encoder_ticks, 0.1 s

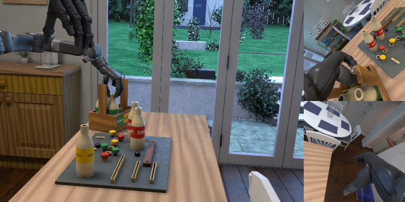R joints 114 38 -81 70 -109 94 -132, 595 -287 461, 0 0 -100, 94 -34 0, 96, tips 15 -12 123, 21 106 124, 4 106 125, -13 107 122, -28 104 102. L joints 105 94 -110 100 87 -46 2, 426 513 176, 3 0 -100, -100 9 -3, 17, tips 14 -29 124, 24 -61 125, 5 -62 125, -10 -43 56, -22 -42 51. Torso joints 324. Base. Camera 898 -899 494, -19 96 -23, 98 21 4
3350,2478,1121,2845,803,3118,543,96,15,-12,123,21,106,124,4,106,125,-13,107,122,-28,104,102,3245,3115,801,3187,3034,1528,2072,17,14,-29,124,24,-61,125,5,-62,125,-10,-43,56,-22,-42,51,324,0,0,2048

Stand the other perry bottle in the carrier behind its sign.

3350,2477,1121,2844,803,3118,543,96,15,-12,123,21,106,124,4,106,125,-13,107,122,-28,104,102,3237,3115,797,3187,3032,1541,2073,18,15,-28,124,24,-63,125,5,-63,125,-11,-42,56,-21,-41,51,324,0,0,2048
